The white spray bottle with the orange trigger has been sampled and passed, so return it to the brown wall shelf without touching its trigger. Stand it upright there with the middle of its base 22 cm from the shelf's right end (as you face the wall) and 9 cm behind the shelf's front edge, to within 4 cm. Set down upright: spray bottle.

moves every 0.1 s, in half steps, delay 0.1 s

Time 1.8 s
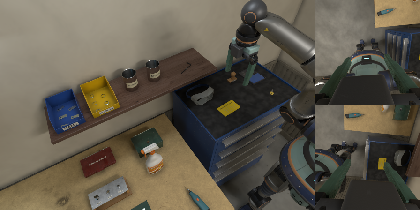C549 R563633391500600500452500588080e616607358 L603633307500600500452500588080e657607275

hold
R494508500499500502500
R483518501496500505500
R463536504495500509500
R444554506492498514500
R429568506490498520500e489502503
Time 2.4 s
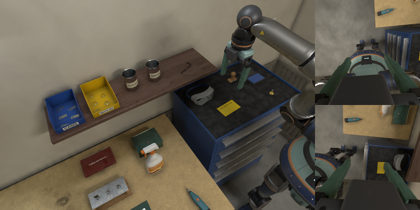C549 R557639392495600497452500588080e615607357 L603633307500600500453500588080e657607275

R425574507489500522500e486502506
R423576506489500524500e479502506
R421576506489498522500e474502511
R421578506489498522500e470504518
R423576506489498524500e468504522
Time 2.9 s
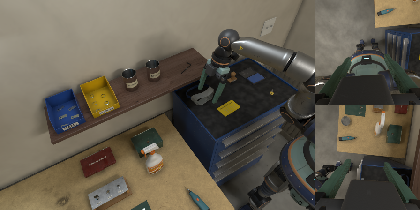C549 R537659393476596487451500587080e610608359 L603633307500600500453500588080e657607275

R423574506487498523500e462508524
R421576506487500523500e447516518
R423578506489500522500
R425580507489498522500
R432582505489498522500
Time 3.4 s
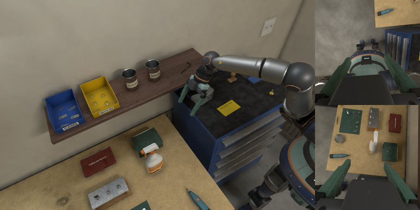C549 R516680395458587476450500587080e598611365 L603633307500600500453500588080e657607275

R438586505490500520500
R443588502490500520500
R446592501490498520500e453528567
R452594500490498518500e454536572
R459596498491498516500e452544569
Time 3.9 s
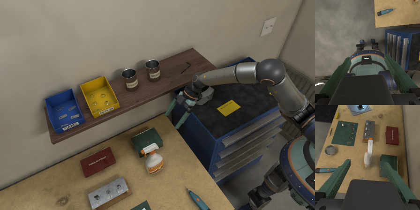C549 R501704396444576467450500586080e584617380 L603633307500600500453500588080e657607275

R466596496494498515500e451554561
R470594495494500513500e445564530
R476584495495500511500e445570496
R485568495495500509500e452566480
R490550497496500507500e464554479
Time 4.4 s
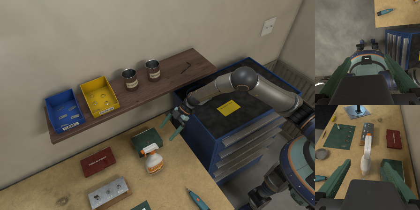C549 R493729395436567462449500586080e570633390 L603633307500600500452500588080e657607275

R494534498498500506500e477538485
R496518499e488522492
R499506498
hold
hold
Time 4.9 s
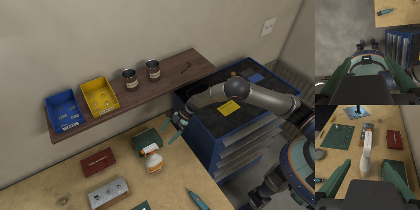C549 R492736394434564461449500586080e565642386 L603633307500600500453500588080e657607275

R498502499
R489510495e492516485
R477520487e482536468
R460536474e475560451
R446550465e471586441
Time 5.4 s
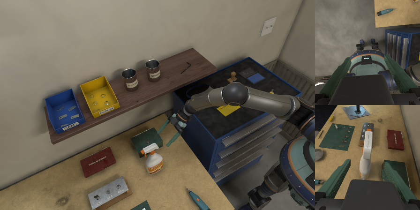C549 R488739393434565462449500586080e563645383 L603633307500600500453500588080e657607275

R440556462500502500500e476598441
R440556462499502502484e485598452
R449548466499502502500e493584469
R460538474500502500474e498568479
R470524481e500546487
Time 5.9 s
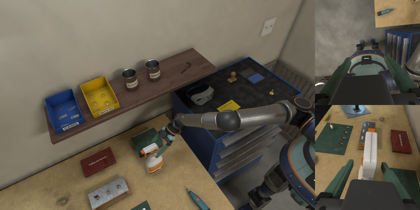C549 R474753383434564462450500587062e558669370 L603633307500600500453500588080e657607275

R481516488e502532494
R491508495
hold
hold
R500498500500500500478
hold
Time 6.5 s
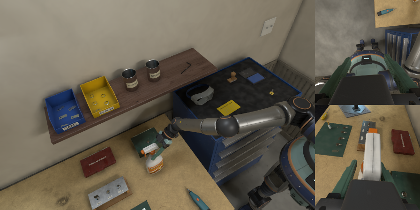C549 R470756381433564462451500587049e558677368 L603633307500600500453500588080e657607275

hold
hold
hold
R500500500500500500491
hold
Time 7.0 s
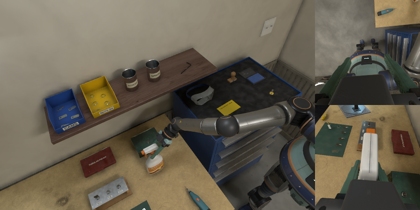C549 R470756381433564462451500587033e558677368 L603633307500600500453500588080e657607275

hold
R500486500e500498492
R500466500e507490477
R500430500499502502500
R505404504499504504500
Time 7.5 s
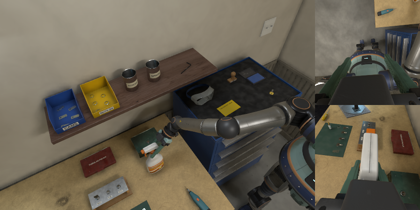C549 R470752381434565463451500587032e558676366 L602633307500600500453500588080e657607275

R514388510499506502500
R518386516499508502500
R523388519499512502500
R530394526499514502500
R537394530499516502500
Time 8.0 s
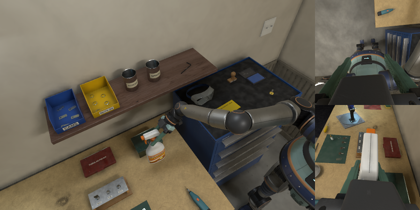C549 R475725385431565468458501591032e563657359 L603633307500600500453500588080e657607275

R542400533499520502500
R547402537499524502500
R551404540501524502500
R551404540501524502500
R551406540499524502500
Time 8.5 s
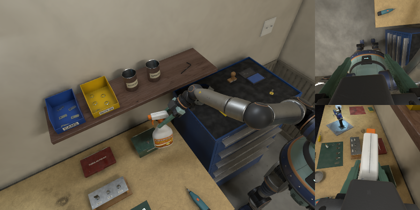C549 R487699394426565482477500597032e573640352 L603633307500600500453500588080e657607275

R549406539499524502500
R549404539499524502500
R547400537501524502500
R547400537502524501500
R546400536500522500500
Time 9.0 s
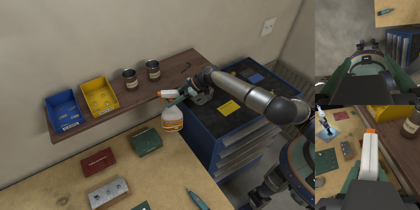C549 R500675405424565499499500600032e585629347 L603633307500600500453500588080e657607275

R542400533499522502500
R541398531501522502500
R541396531501520502500
R540400528501520502500e524478505
R538406528501520502500e521480508
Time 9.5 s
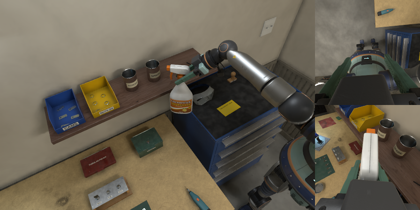C549 R511649414425565513518501598032e593623346 L603633307500600500453500588080e657607275

R531418524501516502500
R526434518501512502500
R519454514501508502500
R512468508499506502500
R508482502
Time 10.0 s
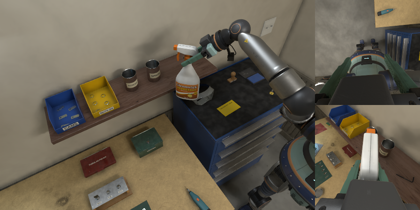C549 R517632419427564523530500595032e596619348 L603633307500600500453500588080e657607275

hold
R502496499502500501500
hold
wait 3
R503494497
hold
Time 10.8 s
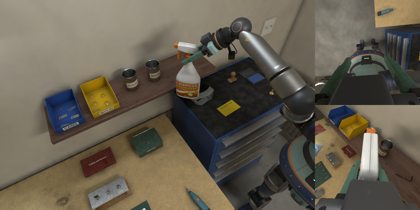C549 R518631419427564524531500595032e596619349 L603633307500600500453500588080e657607275

hold
hold
R498496514500504500500
R493496531500510500500
R487498557500518500500
R482500576500526500500
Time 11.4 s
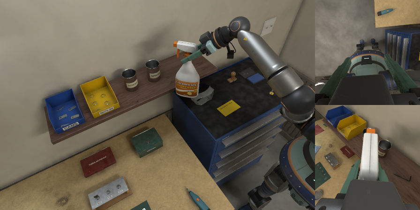C549 R517631422428565526534500594032e594619350 L603633307500600500453500588080e657607275

R477500591502530501500
R474498596501532502500
R475500599499532502500e454514566
R475500597500532500500e456518572
R481500586502530501500e463520568
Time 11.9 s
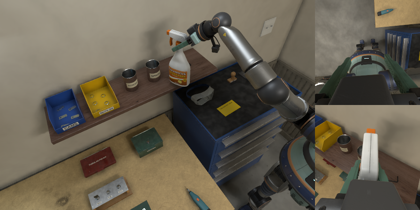C549 R510632447438565544558501581032e581623364 L603633307500600500453500588080e657607275

R483504572502526501500e470522560
R487512550502518501500
R493522529500510500500
R497522510500504500500
R502514501
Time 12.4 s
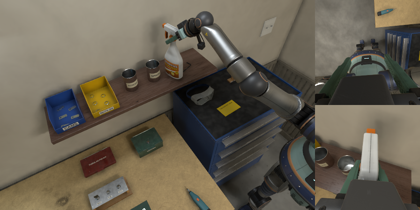C549 R505636465448564557574500567032e573628378 L603633308500600500453500588080e657607275

R503504497
hold
hold
hold
R502496499500500500500
hold
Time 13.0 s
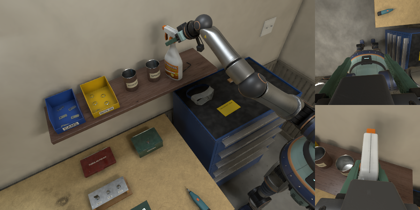C549 R505638465448564557574500567032e573629377 L603633307500600500453500588080e657607275

hold
hold
R501500498500500500523
hold
R501500498
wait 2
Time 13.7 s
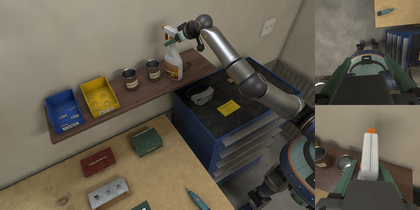C549 R505638465448564557574500567053e573629377 L603633307500600500453500588080e657607275

hold
R503500497
R512496487
R524488474
R540478457
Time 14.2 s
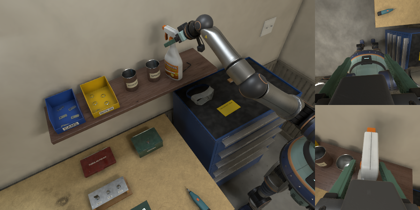C549 R506638464448564557574500567055e573629375 L603633307500600500453500588080e657607275

R551470442
R559466434
R561466435500500500524
R555470439
R544476450
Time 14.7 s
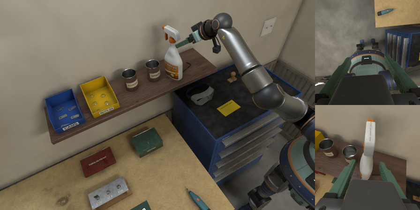C549 R519630449448564557574500567061e580626359 L603633307500600500453500588080e657607275

R531482467
R518490480
hold
R501500498
hold
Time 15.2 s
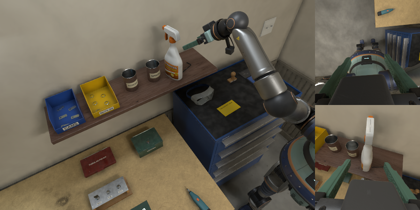C549 R527626441448564557574500567079e585625352 L603633307500600500453500588080e657607275

hold
R500500500
hold
R499500502
hold
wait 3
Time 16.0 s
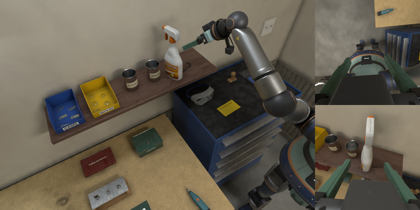C549 R527626441448564557574500567079e585625352 L603633307500600500453500588080e657607275

hold
hold
hold
hold
hold
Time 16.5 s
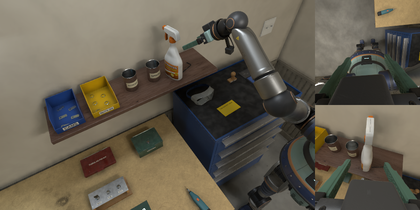C549 R527626441448564557574500567079e585625352 L603633307500600500453500588080e657607275

done
